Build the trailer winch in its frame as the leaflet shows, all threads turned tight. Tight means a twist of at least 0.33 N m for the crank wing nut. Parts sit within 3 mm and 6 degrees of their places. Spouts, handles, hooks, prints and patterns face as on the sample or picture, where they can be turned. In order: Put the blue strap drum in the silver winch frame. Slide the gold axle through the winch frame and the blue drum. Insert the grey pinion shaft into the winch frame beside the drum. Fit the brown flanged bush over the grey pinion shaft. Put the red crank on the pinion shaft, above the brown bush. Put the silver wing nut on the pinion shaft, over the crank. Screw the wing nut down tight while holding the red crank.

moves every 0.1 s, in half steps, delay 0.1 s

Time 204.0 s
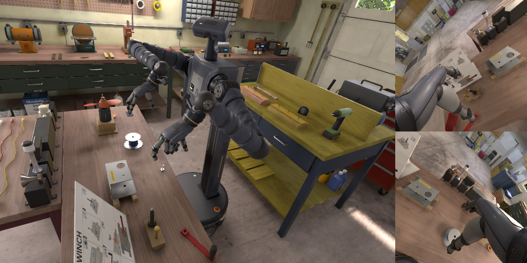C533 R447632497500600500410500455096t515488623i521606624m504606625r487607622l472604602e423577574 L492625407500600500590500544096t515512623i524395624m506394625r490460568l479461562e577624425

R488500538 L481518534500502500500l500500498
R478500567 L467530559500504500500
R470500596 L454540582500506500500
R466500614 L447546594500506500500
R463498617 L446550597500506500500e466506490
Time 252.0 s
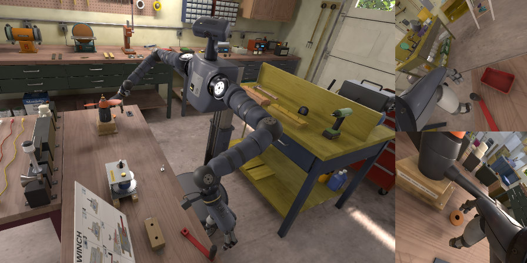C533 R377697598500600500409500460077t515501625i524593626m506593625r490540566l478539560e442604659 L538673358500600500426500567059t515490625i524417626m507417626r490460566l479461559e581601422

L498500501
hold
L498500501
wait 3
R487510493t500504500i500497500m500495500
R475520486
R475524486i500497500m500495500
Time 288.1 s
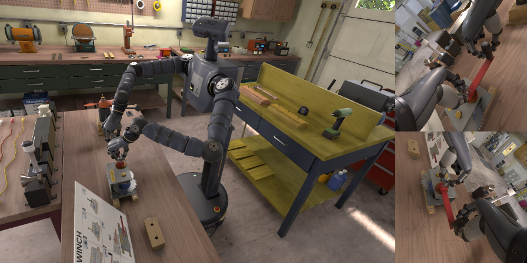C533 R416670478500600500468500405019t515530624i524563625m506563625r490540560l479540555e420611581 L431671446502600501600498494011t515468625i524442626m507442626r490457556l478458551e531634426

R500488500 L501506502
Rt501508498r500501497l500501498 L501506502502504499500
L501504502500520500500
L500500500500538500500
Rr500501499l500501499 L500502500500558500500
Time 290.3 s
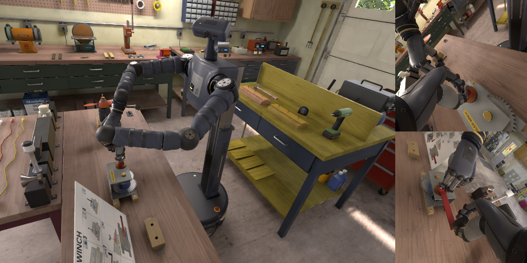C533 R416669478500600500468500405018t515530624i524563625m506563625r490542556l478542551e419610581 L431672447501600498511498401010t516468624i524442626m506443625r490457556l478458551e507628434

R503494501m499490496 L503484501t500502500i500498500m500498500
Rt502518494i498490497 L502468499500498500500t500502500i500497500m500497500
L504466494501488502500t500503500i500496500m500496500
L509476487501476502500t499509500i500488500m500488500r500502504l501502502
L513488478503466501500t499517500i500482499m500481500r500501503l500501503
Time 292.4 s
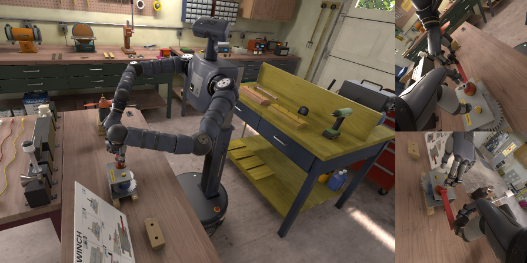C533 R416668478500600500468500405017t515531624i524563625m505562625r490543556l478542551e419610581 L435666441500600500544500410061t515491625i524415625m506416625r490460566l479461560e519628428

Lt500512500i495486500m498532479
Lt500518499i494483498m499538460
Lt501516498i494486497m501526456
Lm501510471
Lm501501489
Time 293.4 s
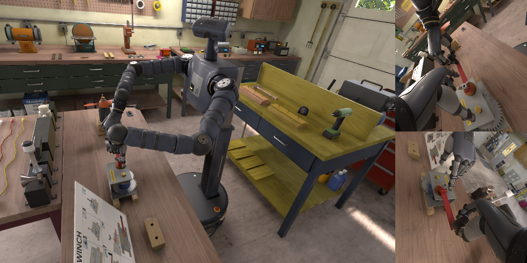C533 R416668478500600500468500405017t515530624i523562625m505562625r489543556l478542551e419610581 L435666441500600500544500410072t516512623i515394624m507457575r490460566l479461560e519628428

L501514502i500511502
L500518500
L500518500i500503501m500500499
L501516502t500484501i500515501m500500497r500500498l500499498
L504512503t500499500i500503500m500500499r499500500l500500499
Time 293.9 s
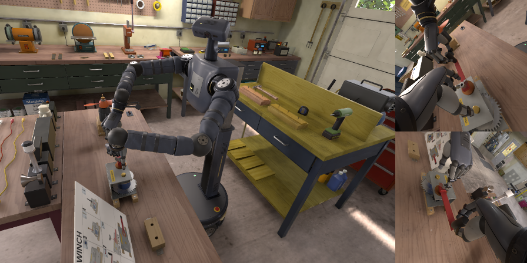C533 R416668478500600500468500405017t515530624i523562625m505562625r489543556l478542551e419610581 L435670441500600500544500410052t516499625i515408627m507457574r490460566l479461559e519630428

L524506503t500487501i501514500m500500498r500500498l500500498
L544502498t500507499i500493499m500500502r500500501l500500501
L543498478i500493499
L530498458i500491498
L503500449t499503499i500498499
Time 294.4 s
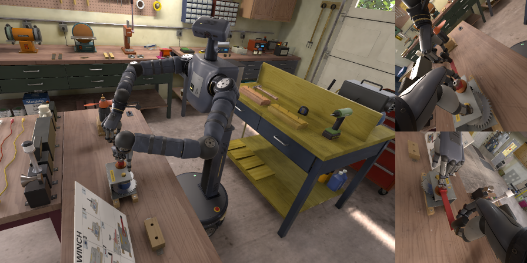C533 R417668478500600500468500405017t515531624i523563625m505562625r489543556l478542551e419610581 L443671437500600500544500410056t516500625i515402625m507457575r490460566l479461559e527630426

L476500452
L455498473i500505501
L445498497i499506502
L452500524498500501500i497505501
L467500546
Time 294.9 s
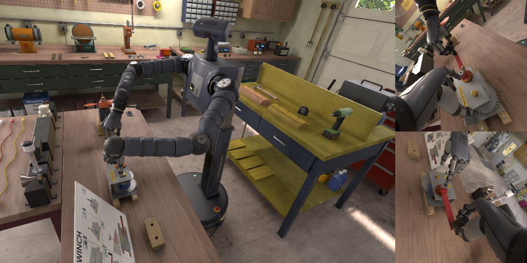C533 R416669478500600500468500405017t515530624i523562625m505562625r489543556l478542551e419610581 L433671432500600500544500410053t515500624i516408626m507457575r490460566l479461560e515628430

L494500555
L520500553i499496499e533510490
L544500534i500495499
L556500509i501494499
L551500481i502495500
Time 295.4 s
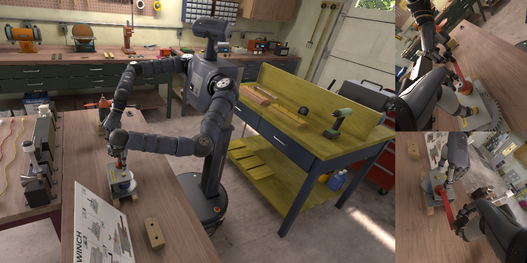C533 R416669478500600500468500405017t514530624i523562625m505562625r489543556l478542551e419610581 L439671442500600500544500410055t515500624i513405625m507457575r490460566l479461560e524630427

L535498458
L508498449i502502501
L482500451i502505501
L459500467i501507501
L446500491i500508501
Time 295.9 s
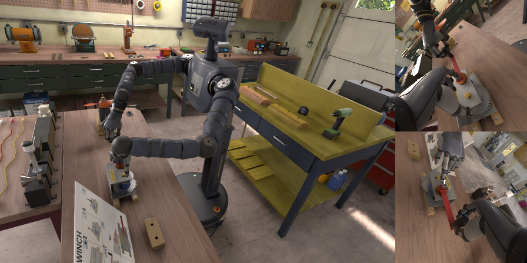C533 R417668478500600500468500405017t515530624i523563625m505562625r489543556l478542551e419610581 L439671431500600500544500410056t515500624i517402625m507457575r490460566l479461560e521628427

L449500519i498506501
L463500541i498502500
L490498555i498499500
L516498554i498496499
L540500538i498494499
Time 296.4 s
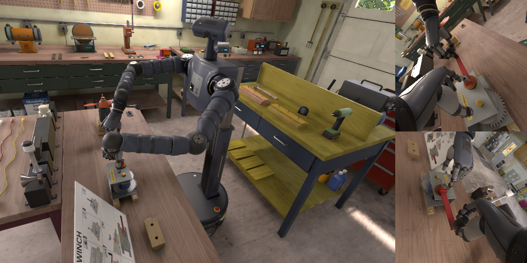C533 R416669478500600500468500405017t514530624i523562625m505562625r489543556l478542551e419610581 L433671440500600500544500410051t515500624i514412626m507457575r490460566l479461560e517630430

L555500515i500493499e556504478
L552500487i501494499
L539500462i502497500
L514500448i502501500
L489500447i502504501
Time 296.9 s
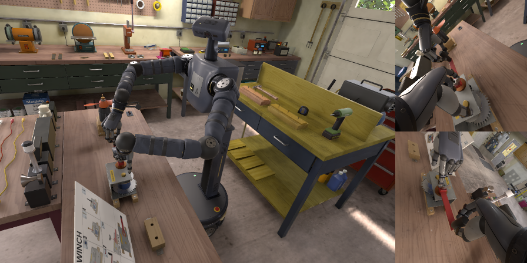C533 R417668478500600500468500405017t515531624i523563625m505562625r489543556l478542551e419610581 L443672435500600500544500410058t515500624i514399624m507457575r490460566l479461560e526630426

L462500465i502507502
L448500486i500508502
L448500513i499507501
L458500537i498503500
L482498554i498500500
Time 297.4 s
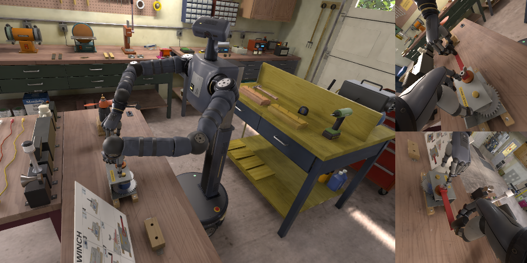C533 R416669478500600500468500405017t515530624i523562625m505562625r489543556l478542551e419610581 L432672434500600500544500410052t515500624i517411626m507457575r490460566l479461560e514628430

L510498555i498497499
L537500542i498494499
L553500520i499493499e556506478
L553500493i501493499
L544500467
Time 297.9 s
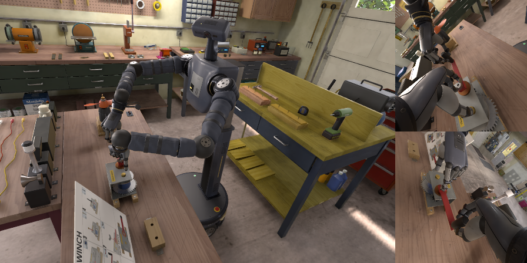C533 R416669478500600500468500405017t514530624i523562625m505562625r489543556l478542551e419610581 L440672441500600500544500410055t515500624i513404625m507457575r490460566l479461560e525631426

L519500450i503500500
L493500447i502503501
L467498461i502506502
L450498481i500508502
L446500509i499508502
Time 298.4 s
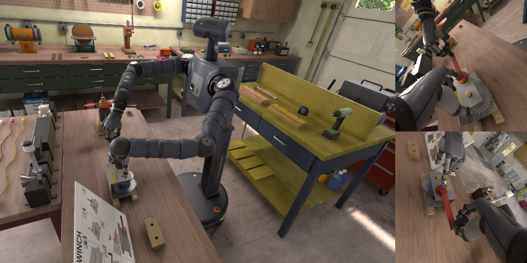C533 R417668478500600500468500405017t515530624i523563625m505562625r489543556l478542551e419610581 L437672430500600500543500410055t515500624i518404626m507457575r490460566l479461560e519628428

L454500532i498504501
L478500549i497500500
L504498556
L532500540i498495499
L546500519i500493498
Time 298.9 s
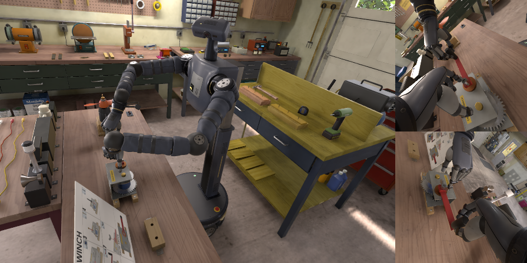C533 R416669478500600500468500405017t514530624i523562625m505562625r489543556l478542551e419610581 L434672440500600500544500410052t515500624i513411626m507457575r490460566l479461560e518631429

L533500508i501493498
L515498503i502496499
hold
Li502500501
L503498501i503501501
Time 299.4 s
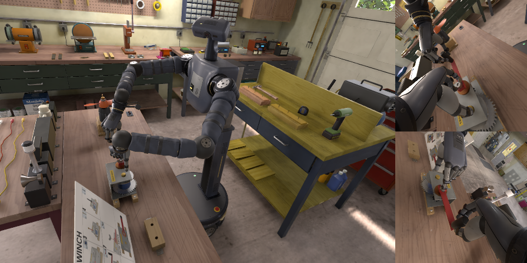C533 R416669478500600500468500405017t514530624i523562625m505562625r489543556l478542551e419610581 L438672441500600500544500410056t515500624i514403625m507457575r490460566l479461560e523631428

L515498495i503502501
L527500486i502503501e523492488
L522500477
L513500473i502504501
L506500481i501506501
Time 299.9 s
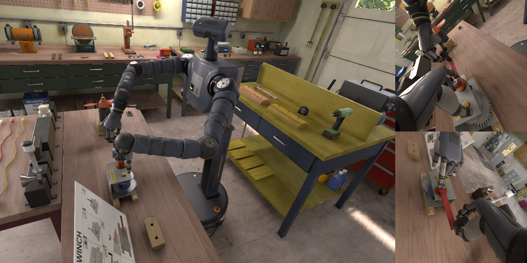C533 R417668478500600500468500405017t514531624i523562625m505562625r489543556l478542551e419610581 L442672437500600500544500410056t515500624i516402625m507457575r490460566l479461560e526630426

Li501507501
L501498497i500507501
L501498497
Li499507500
L501498493
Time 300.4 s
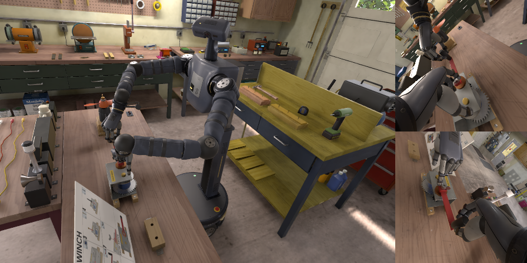C533 R417669478500600500468500405017t515531624i523563625m505562625r489543556l478542551e419610581 L442672436500600500544500410055t515500624i516405625m507457575r490460566l479461560e526630426

L497498481
L488498472
L477498476i499505501
L474500484
hold
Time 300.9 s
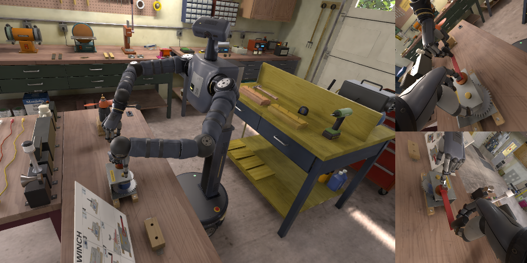C533 R417668478500600500468500405017t515531624i523563625m505562625r489543556l478542551e419610581 L439672432500600500543500410054t515500624i518406625m507457575r490460566l479461560e521629427

Li497505501
L493500495
Li496505501
Li495504500
L496500496t500497500i494504500
L505494502t500489500i495510499
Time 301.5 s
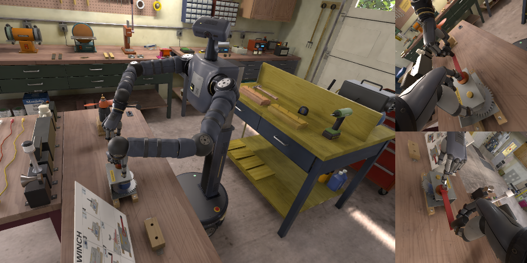C533 R417668478500600500468500405017t515531624i523563625m505562625r489543556l478542551e419610581 L438672431500600500542500409054t515500624i519407626m507457575r490460566l479461560e520629427

L516486510t500488500i496510499
L512476514500494500500t500488500i498510499
L500470518500490500500t500489500i500511500
L491476518500488500500t500490500i500512500
L488490520500486500500t500491500i500512500
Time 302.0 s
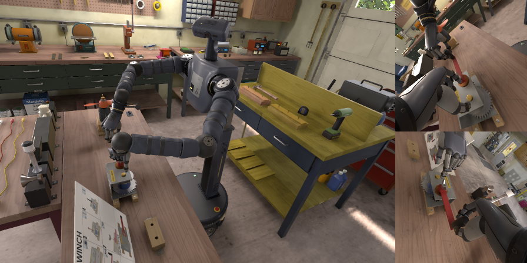C533 R416669478500600500468500405017t515531624i523563625m505562625r489543556l478542551e419610581 L440667434500600500547500412030t515484624i515421625m507457575r490460566l479461560e524628426

L486498521500486500500t500491500i500511500
L488500520500486500500t500492500i500505500
L489498522500486500500t500497500i500504500
L489500522501484502500
L489500522501484502500t501493498i502510498m500500498r500500499l500500499
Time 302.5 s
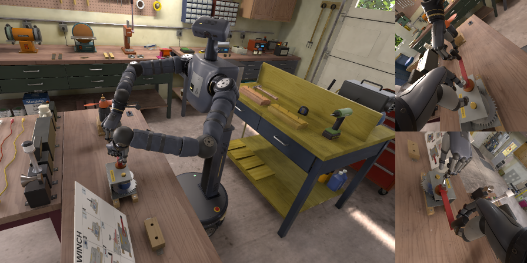C533 R416669478500600500468500405017t515531624i523563625m505562625r489543556l478542551e419610581 L436666440500600500558500419014t515473625i515433625m507457575r490460566l479461560e525630426

L489500519500486500500t500498499i500503499m499500500r499500500l501500500
L488498520500486500500t501491498i501508498m500500498r500500498l500500499
L489498522500486500500t500502501i499496501m500500501r500500501l500500501
L489500519498486501500
L489500519498488501500r500500501e499496498
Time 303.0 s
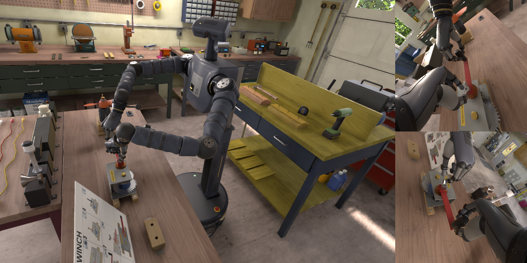C533 R416669478500600500468500405017t515531624i523563625m505562625r489543556l478542551e419610581 L433667445500600500569500428006t515469624i516439625m507457574r490460566l478461559e525631427

L493500513500492500500
L498498505i500499500
Rt500516495i498488496m500490495
hold
hold
L500500500500490500500
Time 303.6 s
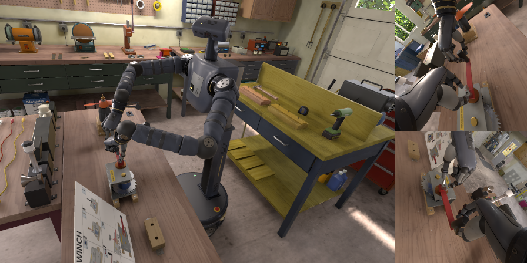C533 R416669478500600500468500405017t514531624i523563625m505562625r489543556l478542551e419610581 L432667447500600500573500431011t515472624i515435625m507457575r490460566l478461560e525630426

L500502500500476500500
L501508502500472500500
L501514502500472500500
L501520502500482500500
L501522502
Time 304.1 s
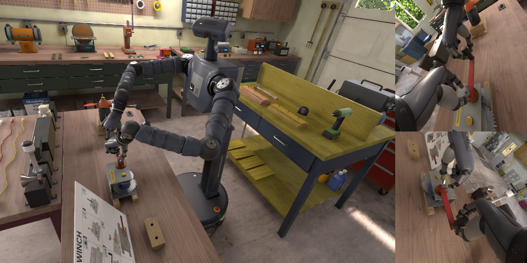C533 R416669478500600500468500405017t514531624i523563625m505562625r489543556l478542551e419610581 L432669446500600500585500448011t515472624i515435625m507457575r490460566l478461560e529632426

L501518502500514500500
L501508502500534500500
L501498502500552500500
L501498502500566500500
L499498503500572500500t498500500
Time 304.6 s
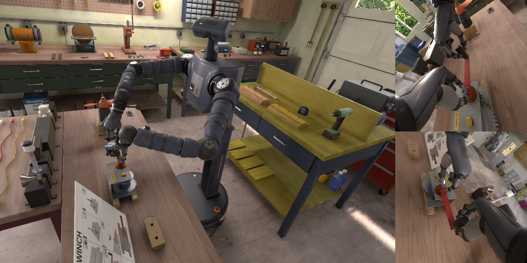C533 R417669478500600500468500405017t514530624i523562625m505562625r489543556l478542551e419610581 L432672446500600500568500426012t518472625i515434625m507457575r490460566l478461560e522632428

L500500504500574500500
L502500504498576501500t494499500
L502498504498576501500t493499499
L504498503499572498500t491499499
L504500503499566498500t490499499i501503500
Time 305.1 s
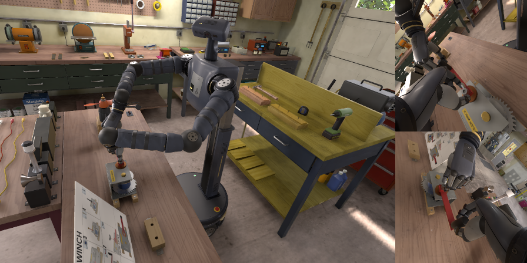C533 R417669478500600500468500405017t514530624i523562625m505562625r489543556l478542551e419610581 L431672446499600500506500400013t521472625i515433626m507457575r490460566l478461560e504627436

L505500502498552501500t486499499
L505498502496536505500t485499499
L505500502496522502500t483498499i501504499
Rt500518495m501492497 Lt482498498
Lt481497498i501504499
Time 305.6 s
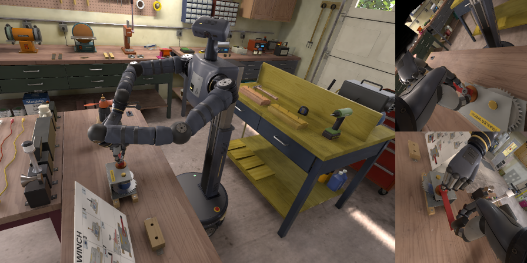C533 R417669478500600500468500405017t515530624i523562625m505562625r489543556l478542551e419610581 L431672447498600500473499404013t522473625i515434626m507457575r490460566l478461560e498624439

Lt480497498
Lt480496497
L501498502500500500500t479496497i501504499
Lt479495497
Lt479495497
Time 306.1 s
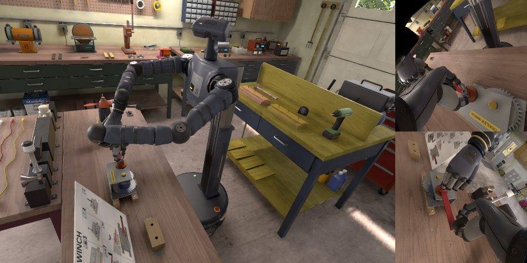C533 R417669478500600501468501405017t515529625i523562625m507561625r489543556l478542551e419610581 L431672447498600500474500403013t519473625i515434625m507457575r490460566l478461560e498624439

Lt478494496i501505499
L503500501498502501500t478497496i501502499
L503500501499488498500
L503500501500468496500i501502499
L503500501501450497500t480497496i502501500
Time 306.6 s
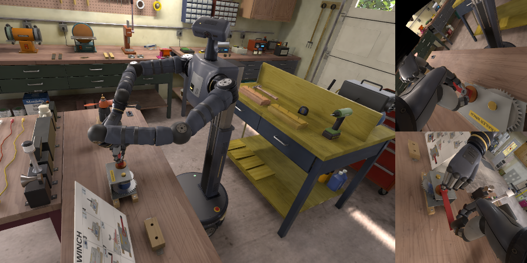C533 R417669478500600501468501405017t515529625i523562625m507562625r489543556l478542551e419610581 L431672447500600500483500402013t514473624i515434625m507457575r490460566l478461560e500626438

R497496499 L503500501500440500500
L501498502498450501500t486498496
L498496501498466501500t490500497
L498482501501482502500t493500498i500499500
L498466501t496500499
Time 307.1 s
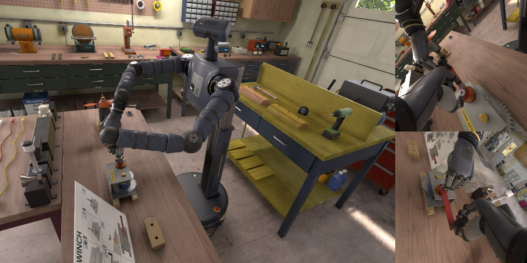C533 R416669478500600500468500405017t515530625i523562625m507562625r489543556l478542551e419610581 L432672447501600500526500403013t502473622i517434625m507457575r490460566l478461560e511630432

L498460501t500499500i499499500
L500464500t507499502i499499500
L500478500t514501503
Lt513501502
Lt509501501
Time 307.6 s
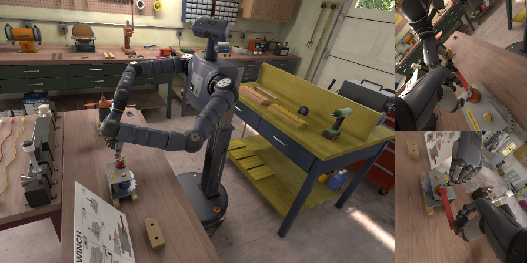C533 R416669478500600500468500405017t515530624i523562625m507562625r489543556l478542551e419610581 L432664447500600501526501404014t509474624i515433625m507457575r490460566l478461560e511628432

hold
L503498501
L509484504e509490491
R502496504 L518468509
R504496503 L522456511
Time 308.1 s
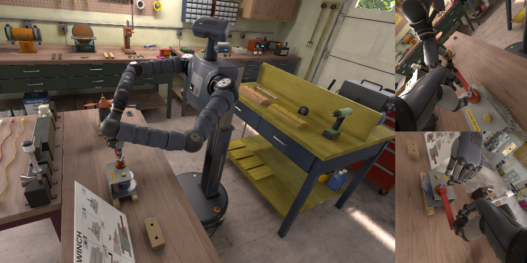C533 R416669478500600500468500405017t515530624i523562625m507562625r489543556l478542551e419610581 L433662447500600500526500403015t515474624i515433625m507457575r490460566l478461560e513626430

R504496503500502500500 L524456512
R501496502 L515470508
hold
hold
Rt501518494i499490497m499490496 L499500503
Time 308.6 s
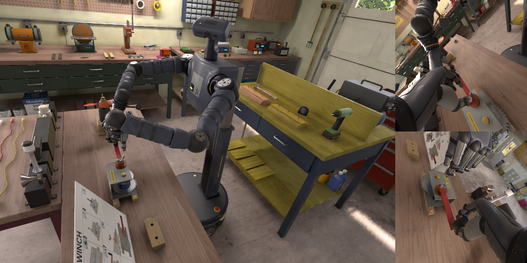C533 R417669478500600500467500406017t515530624i523562625m507562625r489543556l478542551e419610581 L437655449500600500526500404015t515474624i515433625m507457575r490460566l478461560e515625428

hold
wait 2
R501496502 L501498502
hold
hold
Rt501514496i498491497m500492497 L510480506
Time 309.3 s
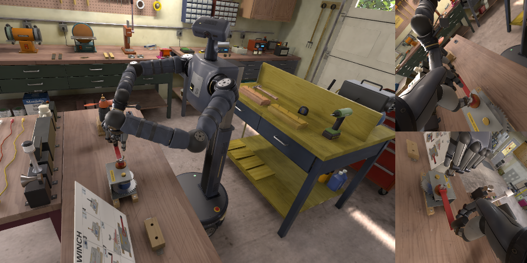C533 R417669478500600500467500406017t515530624i524562625m506562625r489543556l478542551e419610581 L436655449500600501526501403015t515474624i515433625m507457575r490460566l478461560e515625428

R501494502500498500500t500505499i499497499m500497499 L519460511
R501476502t500499500i500501500m500501500 L524452512
R501452502t500498500i500502500m500502500 L524456512
R500434504t500497500i500502500m500503500 L521460510
R504430507t500497500i500504500m500504500 L516468510
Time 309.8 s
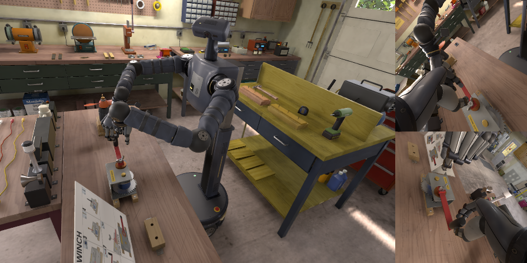C533 R417662478500600500468500405022t515528625i524564625m506564626r489543556l478542551e419606582 L441645451500600500526500404015t515474624i515433625m507457575r490460566l478461560e518622426

R509436522t500490500i500511500m500511500r500499502l500500502 L509482504
R514440540t500483500i500518500m500518500r500498506l501498505
R517446552t500485500r500499505l500499503
R518452554l501498505
R515464542r501498503l501499504
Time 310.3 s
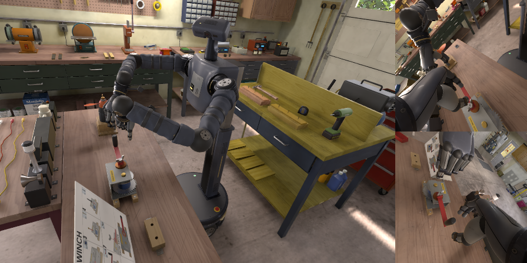C533 R420645487500600500468500405056t515511625i524582626m506583626r490541561l478540555e417597592 L443641452500600501526501404015t515474624i515433625m507457575r490460566l478461560e518622425

R509476527i499501500r501498504l501499503
R505490511
Rr500500502l500500501
R500500500
R498500501500502500500r500501501
